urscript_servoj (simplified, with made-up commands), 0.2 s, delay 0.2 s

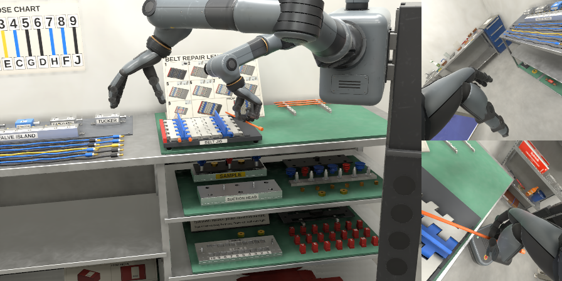R joints 67 50 -77 97 -86 102 27, 415 -117 106, 12 11 -99, -83 -54 -16, 0, tips 17 37 107, 24 53 108, 6 44 70, -13 41 62. L joints 64 107 -59 105 -97 61 -135, 542 403 303, 0 0 -100, -92 -39 0, 96, tips 17 13 122, 29 -106 123, 6 -107 125, -18 -107 121. Torso joints 714. Base. Camera -87 1515 598, 35 -89 -31, -93 -35 -3
right: servoj([1.1743, 0.8735, -1.3385, 1.6860, -1.5091, 1.7809, 0.4649])
right: rq_move(255)
right: set_thumb([0.017, 0.037, 0.107])
right: set_index([0.024, 0.053, 0.108])
right: set_middle([0.006, 0.044, 0.070])
right: set_ring([-0.013, 0.041, 0.062])
left: servoj([1.1102, 1.8745, -1.0336, 1.8321, -1.6988, 1.0721, -2.3593])
left: rq_move(0)
left: set_thumb([0.017, 0.013, 0.122])
left: set_index([0.029, -0.106, 0.123])
left: set_middle([0.006, -0.107, 0.125])
left: set_ring([-0.018, -0.107, 0.121])
set_torso([0.714])
set_base([0.000, 0.000, 0.0000])

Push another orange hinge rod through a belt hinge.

right: servoj([1.2182, 0.5960, -1.3056, 1.4479, -1.4759, 1.7078, 0.6829])
right: set_thumb([0.018, 0.038, 0.107])
right: set_index([0.024, 0.052, 0.108])
left: servoj([1.1099, 1.8745, -1.0339, 1.8312, -1.6974, 1.0713, -2.3604])
set_base([0.000, 0.000, -0.0003])
